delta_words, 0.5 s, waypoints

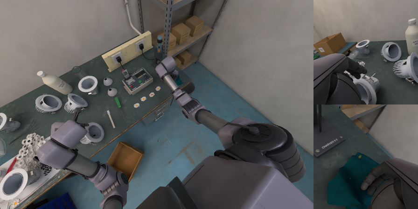R 92 727 510, -21 95 -22, 65 31 69, 40, tips 15 19 124, 23 75 125, 5 75 125, -13 75 122, -34 75 109. L -419 530 92, -15 96 24, 99 14 6, 96, tips 15 12 123, 26 -105 124, 5 -106 125, -16 -106 122, -40 -102 103. Base. Camera 1526, 0 93 36, 100 0 0

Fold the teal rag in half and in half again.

R right 43 up 64 away 27 tipnear 1 cw 3 tipleft 1 close 1t500499500i500500500m500501500r500500500l500500500 L right 0
